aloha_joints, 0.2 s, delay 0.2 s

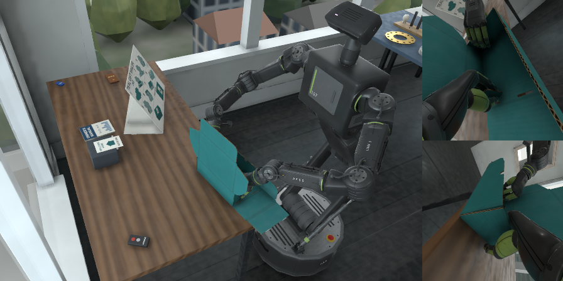R joints 33 39 -44 88 86 -45 -88, 537 -136 22, 54 16 -82, -7 99 15, 30, tips 15 24 125, 21 69 125, 4 69 125, -12 69 121, -28 72 109. L joints 71 39 -97 95 60 -35 -3, 510 90 20, 21 10 -97, -40 92 1, 0, tips 15 -40 124, 24 -53 125, 3 -52 125, -12 -51 121, -27 -50 109. Torso joints 440. Base. Camera 1064 841 1134, -36 -66 -66, -89 45 3
[1.231, 0.678, -1.695, 1.662, 1.055, -0.615, -0.057, 0.00, 0.015, -0.040, 0.124, 0.024, -0.053, 0.125, 0.003, -0.052, 0.125, -0.012, -0.051, 0.121, -0.027, -0.050, 0.109, 0.576, 0.682, -0.772, 1.529, 1.499, -0.781, -1.540, 0.32, 0.015, 0.024, 0.125, 0.021, 0.069, 0.125, 0.004, 0.069, 0.125, -0.012, 0.069, 0.121, -0.028, 0.072, 0.109, 0.440, 0.000, 0.000, 0.000]

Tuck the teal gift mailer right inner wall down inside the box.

[1.227, 0.678, -1.698, 1.656, 1.055, -0.611, -0.060, 0.00, 0.017, -0.070, 0.109, 0.019, -0.036, 0.116, 0.004, -0.043, 0.121, -0.012, -0.048, 0.119, -0.026, -0.049, 0.109, 0.615, 0.713, -0.763, 1.595, 1.484, -0.827, -1.434, 0.32, 0.015, 0.024, 0.125, 0.021, 0.069, 0.125, 0.004, 0.070, 0.126, -0.012, 0.070, 0.121, -0.028, 0.073, 0.109, 0.440, 0.000, 0.000, 0.000]
